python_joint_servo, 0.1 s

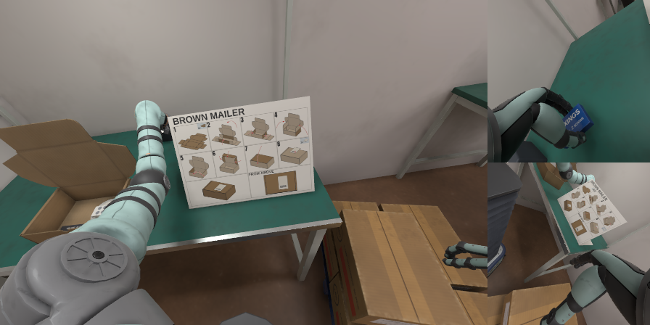R joints 93 91 -87 126 -83 48 143, 423 -205 920, -1 -4 -100, 33 94 -4, 81, tips 13 -16 101, 17 93 103, 3 94 103. L joints 46 47 49 51 59 -99 -17, 532 651 843, 1 0 -100, -100 -1 -1, 36, tips 12 -12 104, 18 -59 105, 4 -61 105. Torso joints 189. Base. Head 34 35. Camera 167 51 1310, 55 46 -70, 55 -82 -11
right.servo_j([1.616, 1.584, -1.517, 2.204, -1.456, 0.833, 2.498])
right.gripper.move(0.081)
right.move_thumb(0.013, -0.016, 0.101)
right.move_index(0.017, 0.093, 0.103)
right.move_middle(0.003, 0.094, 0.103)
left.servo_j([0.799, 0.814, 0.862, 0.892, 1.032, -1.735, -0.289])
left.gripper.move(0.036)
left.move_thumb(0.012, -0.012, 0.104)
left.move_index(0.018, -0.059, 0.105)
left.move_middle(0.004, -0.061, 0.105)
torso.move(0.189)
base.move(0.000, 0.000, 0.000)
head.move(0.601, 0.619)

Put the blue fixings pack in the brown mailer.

right.move_thumb(0.014, -0.016, 0.101)
right.move_index(0.018, 0.094, 0.102)
right.move_middle(0.003, 0.095, 0.103)
left.servo_j([0.842, 0.832, 0.878, 0.986, 1.070, -1.883, -0.171])
left.gripper.move(0.021)
left.move_thumb(0.013, -0.024, 0.103)
left.move_index(0.017, -0.050, 0.104)
left.move_middle(0.004, -0.058, 0.104)
head.move(0.600, 0.619)
